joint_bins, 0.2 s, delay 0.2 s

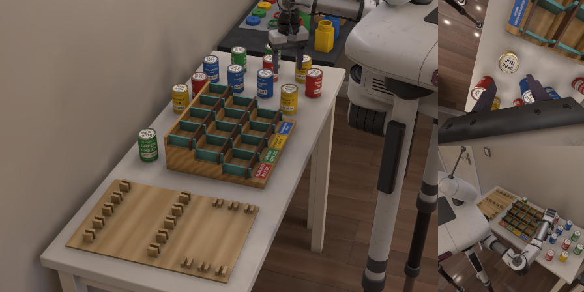R joints 87 100 -76 111 -76 99 -115, 626 -220 144, 0 0 -100, 62 79 0, 64. Torso joints 594. Base. Camera -279 1249 1056, 51 -64 -57, -79 -61 -3

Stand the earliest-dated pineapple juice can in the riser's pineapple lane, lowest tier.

128 128 128 128 128 128 128 148 128 134 103 128
